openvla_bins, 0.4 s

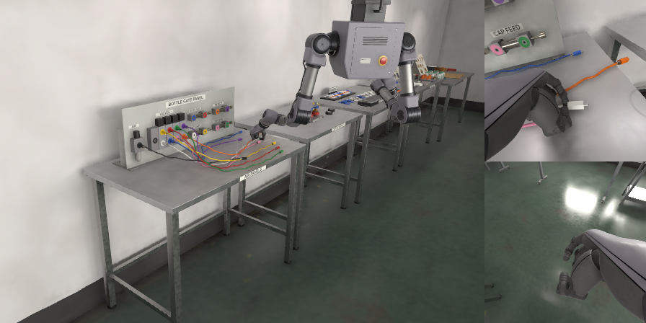R 902 -300 2369, -5 60 80, 81 50 -32, 12, tips 15 28 108, 23 65 109, 5 43 74, -11 40 66, -27 38 60. L 104 -133 2460, 18 77 61, 90 13 -42, 0, tips 15 -36 107, 21 -53 109, 5 -44 67, -11 -40 59, -27 -38 54. Base. Camera 764, 2 -93 -36

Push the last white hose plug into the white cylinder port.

128 128 128 128 128 128 30 128 128 128 128 128 128 128 128 128 128 128 128 128 128 128 95 101 83 134 76 93 1 128 130 129 129 127 129 128 127 126 128 127 126 128 127 127 128 128 128
